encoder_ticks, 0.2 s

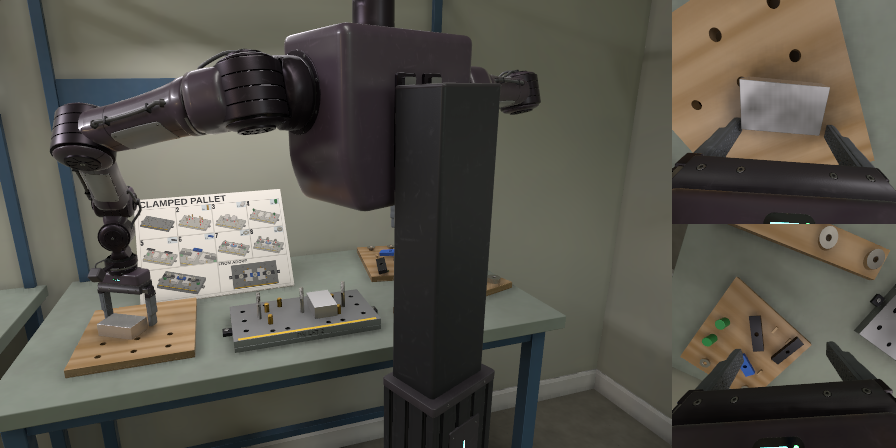R joints 66 90 -79 122 -78 -7 105, 333 -383 190, 0 0 -100, -28 96 0, 110. L joints 77 42 -114 64 -56 5 63, 534 341 37, 0 0 -100, 79 61 0, 110. Torso joints 888. Base. Camera -537 547 525, 76 -59 -27, -62 -79 -2
2793,3075,1146,3441,1159,1964,3246,110,2924,2521,756,2773,1405,2104,2770,110,888,0,0,2048

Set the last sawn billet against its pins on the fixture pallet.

2793,3073,1147,3439,1159,1964,3246,110,2924,2521,756,2775,1407,2098,2773,70,887,0,0,2048
